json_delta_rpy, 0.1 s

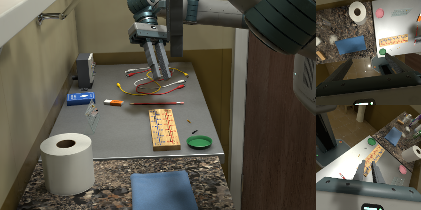R 524 -72 126, -21 65 -74, 82 52 23, 25. L 507 266 308, 0 0 -100, 0 -100 0, 128. Camera 564 1206 536, -2 -93 -36, -100 3 -3

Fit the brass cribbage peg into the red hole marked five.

{"right": {"position": {"x": -10.1, "y": 4.8, "z": -8.8}, "rotation": {"roll": 2.0, "pitch": 4.4, "yaw": -2.5}}}
